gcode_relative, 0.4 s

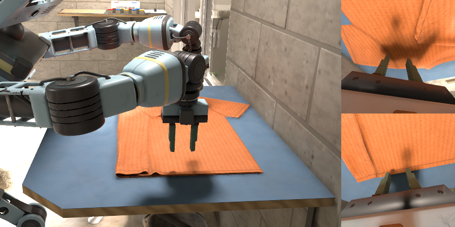R 604 -233 872, 0 1 -100, 100 0 0, 41. L 728 274 881, 13 16 -98, -78 62 0, 44. Base. Camera 445 -1136 1302, 13 93 -35, 99 -13 3

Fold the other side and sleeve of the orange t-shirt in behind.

T1 G91 G1 X41.8 Y2.0 Z-6.2
